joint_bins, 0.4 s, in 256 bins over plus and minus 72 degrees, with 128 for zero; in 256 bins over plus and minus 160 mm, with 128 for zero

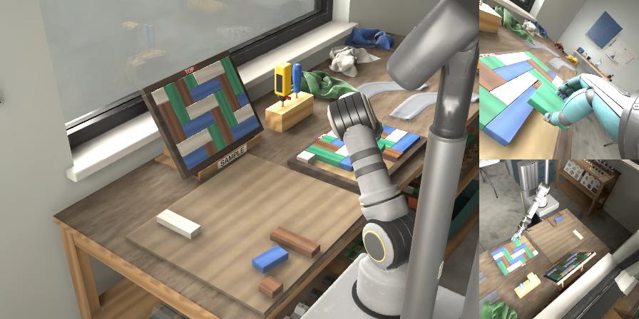R joints 22 39 -39 96 -34 9 79, 368 -490 90, 15 -25 -96, 1 -97 25, 36, tips 13 14 105, 18 63 105, 4 63 105. Torso joints 482. Base. Camera -298 896 959, 55 -65 -52, -78 -63 -3

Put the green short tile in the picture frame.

129 136 124 126 130 120 130 69 128 128 128 128 128 128 128 128 128 128 128 128 128
